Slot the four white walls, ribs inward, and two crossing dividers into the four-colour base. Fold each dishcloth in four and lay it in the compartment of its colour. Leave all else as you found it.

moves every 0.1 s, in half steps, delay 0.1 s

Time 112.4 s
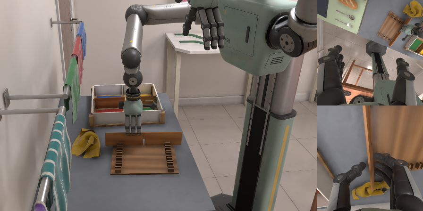C526 R478682557500600500507500400020t500480644i523518646m500518646r477518646e479576622 L531563491499600501454499589126t500576645i523426647m500426647r477426647e608494483

R502514501
R502514501
R502512500
R500508500
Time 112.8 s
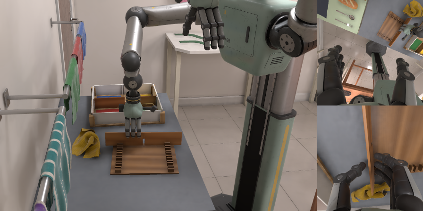C526 R479686557501600501507501400020t500480644i523518646m500518646r477518646e479578621 L531563491499600501454499589126t500576645i523426647m500426647r477426647e608494483

R500506502
hold
hold
Rt500501500i500499500r500499500
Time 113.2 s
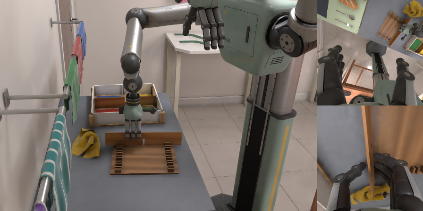C526 R478687557500600500507500400020t500480644i523518646m500518646r477518646e479579621 L531563491499600501454499589126t500576645i523426647m500426647r477426647e608494483

Rt500504500i500496500m500496500r500496500
hold
Rt500504500i500496500r500496500
Rt500504500i500496500m500496500r500496500
Rt500504500i500496500r500496500
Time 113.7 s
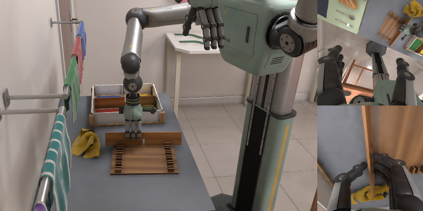C526 R478687557500600500507500400014t500483644i523515646m500515646r477514646e479579621 L531563491499600501454499589126t500576645i523426647m500426647r477426647e608494483

Rt500504500i500496500m500496500r500496500
Rt500504500i500496500m500496500r500496500
Rt500504500i500500501r500501500
Rt500499500i500501500m500499500r500501500
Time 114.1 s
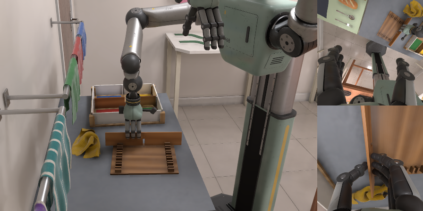C526 R478687557500600500507500400005t500488645i523511647m500511646r477510647e479579621 L531563491499600501454499589126t500576645i523426647m500426647r477426647e608494483

Rt500510495i500493497m500495498r500494497
Rt500521488i500486494m500489495r500487495
Rt500529481i500482492m500483492r500482492
Rt500527483r500484493
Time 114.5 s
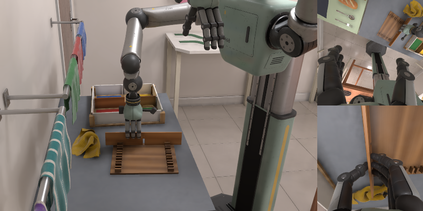C526 R478687557500600500507500400001t500491643i523509646m500509646r477509646e479579621 L531563491499600501454499589126t500576645i523426647m500426647r477426647e608494483

hold
hold
R502486501 Le494508510
R502474501
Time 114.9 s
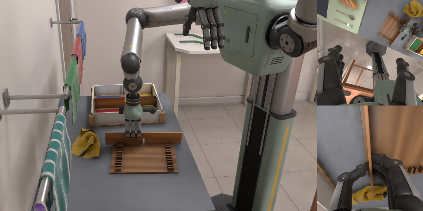C526 R478687557500600500507500400000t500492643i523509646m500509646r477509646e479579621 L531563491499600501454499589126t500576645i523426647m500426647r477426647e608494483

R500460502
R502446501
R502432501
R503426503500498500500e500456510
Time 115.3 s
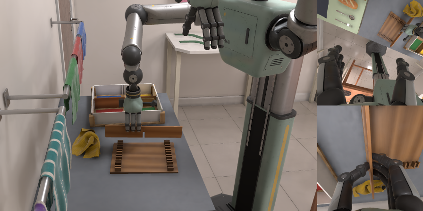C526 R479678557500600500507500400000t500492642i523509646m500509646r477509646e478576623 L531562491499600500454499589126t500576645i523426647m500426647r477426647e608495484

R499434513500490500500e499442515
R497448530500482500500e502442526
R494468545500474498500
R494488553499468496500t500525485r500484492
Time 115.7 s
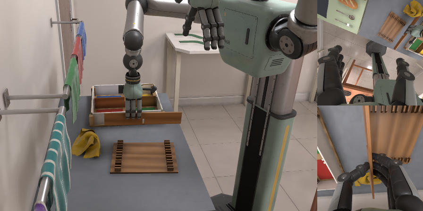C526 R478665561500600500517500401000t500492642i523509646m500509646r477509646e478564628 L531563491499600501454499589126t500576645i523426647m500426647r477426647e608495484

R491498556500466498500
R491500556500466498500
R493500555500466498500
R493498555500464498500i500483491m500483491
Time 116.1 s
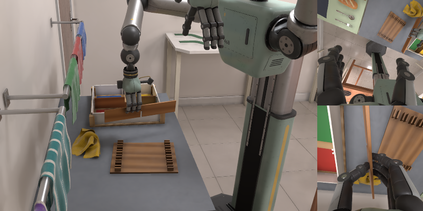C526 R476664572502600499538499408000t500492642i523509646m500509646r477509646e479562639 L531562491499600501454499589126t500576645i523426647m500426647r477426647e608495484

R491498556500464498500
R491498558500464498500e511494545
R493498557500464498500e512490542
R492498553500466498500
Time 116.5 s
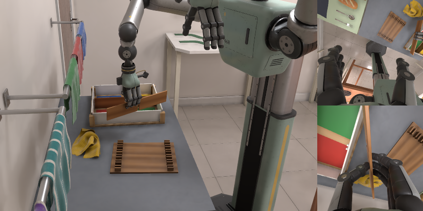C526 R473664584504600499562497422000t500492642i523509646m500509646r477509646e481561651 L531562491499600501454499589126t500576645i523426647m500426647r477426647e608495484

R492498553500466498500
R493498555500466498500t500524486i500483492
R491498556500464498500
R491498558500464498500
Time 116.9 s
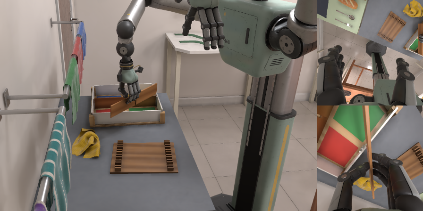C526 R471664598506600500582495443000t500492643i523509646m500509646r477509646e485561661 L531563491499600501454499589126t500576645i523426647m500426647r477426647e608495484

R493498557500464498500
R493498555500466500500
R493498555502466500500
R492498553501466498500
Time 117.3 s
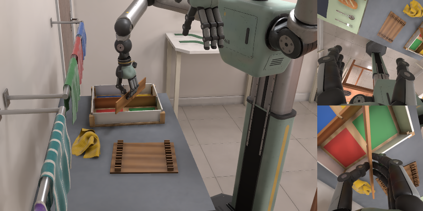C526 R468664611507600501594493467000t500492643i523509646m500509646r477509646e489561670 L531562491499600501454499589126t500576645i523426647m500426647r477426647e608495484

R491498556500464498500
R493498557500464498500
R493498555500464498500
R492498553500466498500
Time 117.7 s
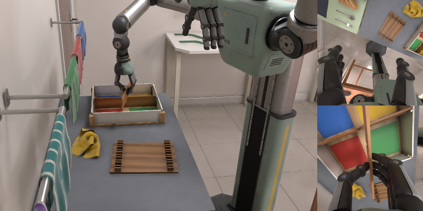C526 R466665621509600502599491491000t500492643i523509646m500509646r477509646e493562677 L531563491499600501454499589126t500576645i523426647m500426647r477426647e608495484

R494500545500472500500
R496504534500476500500
R498512519500486500500
R502518508
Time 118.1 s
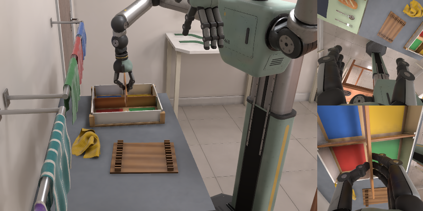C526 R464666632510599503598490515000t500492643i523509646m500509646r477509646e497563683 L531562491499600500454499589126t500576645i523426647m500426647r477426647e608495484

R502512501
hold
Rt500523487m500482491r500483492
hold
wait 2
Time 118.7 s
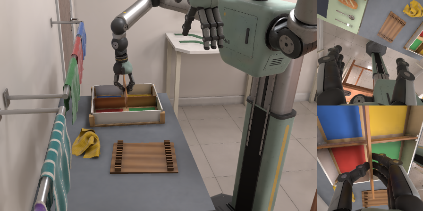C526 R464668633510599503598490515000t500492643i523509646m500509646r477509646e497564683 L531563491499600500454499589126t500576645i523426647m500426647r477426647e608495484

R503496497
hold
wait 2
R504498499502498500500
R504500499
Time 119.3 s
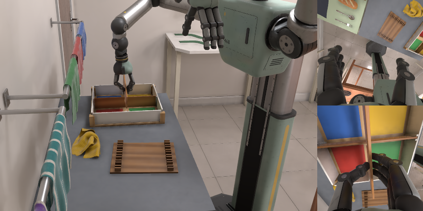C526 R464668632510599503598490515000t500492643i523509646m500509646r477509646e497564682 L531563491499600500454499589126t500576645i523426647m500426647r477426647e608495484

R504502499501500498500
R502502500503500497500
R502504500503498497500
R504504499503498497500
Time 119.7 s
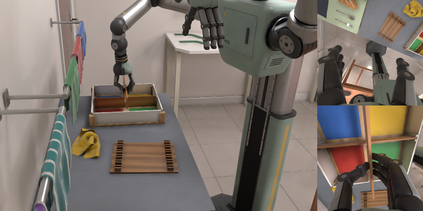C526 R464669632511599505598488516000t500492643i523509646m500509646r477509646e495564681 L531563491499600500454499589126t500576645i523426647m500426647r477426647e608495484

R504502499503500497500
R502500500
R502498500502500500500
hold
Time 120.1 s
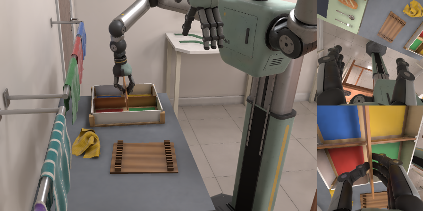C526 R464670632513599507598486516000t500492643i523509646m500509646r477509646e494564679 L531563491499600500454499589126t500576645i523426647m500426647r477426647e608495484

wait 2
R502498500
R502500500t500522488i500482491m500482490r500483491
R502502500
R504502499
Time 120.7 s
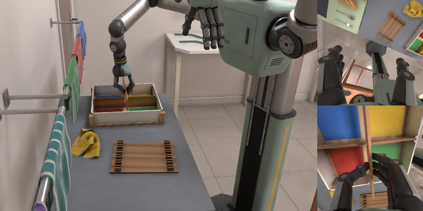C526 R464670632514599508598485516000t500492643i523509646m500509646r477509646e494564678 L531562491499600500454499589126t500576645i523426647m500426647r477426647e608495484

R504502499
hold
R502502500
R502502500
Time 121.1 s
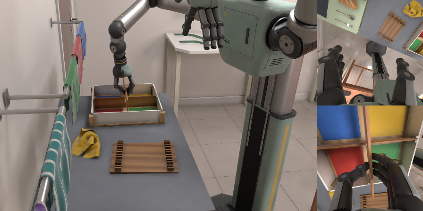C526 R464671632514599508598485516000t500491643i523509646m500509646r477508646e494564678 L531563491499600500454499589126t500576645i523426647m500426647r477426647e608495484

R502502500
hold
R503500497
hold
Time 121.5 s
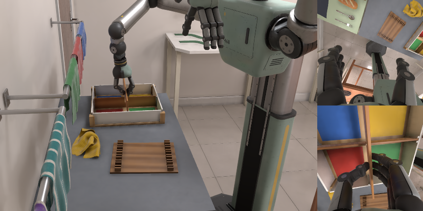C526 R464672633514599508598485516000t500491643i523509646m500509646r477508646e493564678 L531563491499600500454499589126t500576645i523426647m500426647r477426647e608495484

hold
R502498500498500500500
R502500500
hold
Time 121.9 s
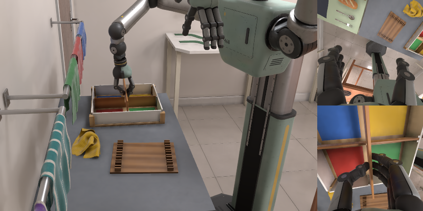C526 R464672632513599507598486516000t500491643i523509646m500509646r477508646e493565678 L531563491499600500454499589126t500576645i523426647m500426647r477426647e608495484

hold
R502500500498500500500
hold
R504500501
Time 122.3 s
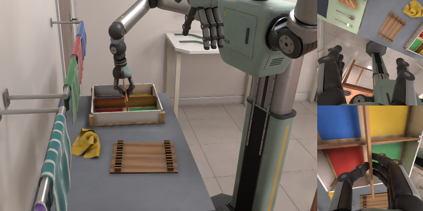C526 R464673632513599506598486517000t500491643i523509646m500509646r477508646e494565678 L531563491499600500454499589126t500576645i523426647m500426647r477426647e608495484

R504500501
R502502501500500500500
R502502500
R502502500
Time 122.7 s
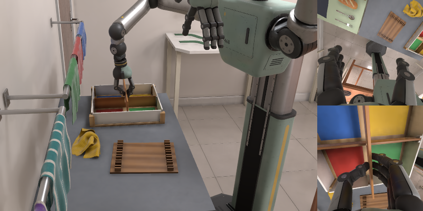C526 R464673633514599505598486517000t500491643i523509646m500509646r477508646e494565679 L531562491499600500454499589126t500576645i523426647m500426647r477426647e608495484

R502504500498500500500
R504504499
R504506501
R504506499e497512495
